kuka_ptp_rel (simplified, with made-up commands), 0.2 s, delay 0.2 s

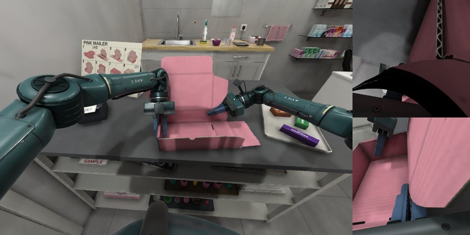R joints 77 55 -86 71 -25 68 -92, 540 -210 60, 5 93 -37, 100 -4 2, 4. L joints 97 -3 -112 46 -44 106 -136, 454 5 40, -60 3 -80, -4 -100 0, 20. Torso joints 314. Camera 115 -11 393, 77 -10 -63, -12 -99 0

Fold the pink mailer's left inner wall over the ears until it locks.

R: PTP_REL {A1 -0.16, A2 0.03, A3 0.00, A4 0.06, A5 0.00, A6 -0.10, A7 -0.17}
R: GRIP(0.0)
L: PTP_REL {A1 5.87, A2 3.53, A3 -2.56, A4 13.87, A5 -7.22, A6 -12.71, A7 7.21}
L: GRIP(23.7)
SET_torso({t1 1.7})
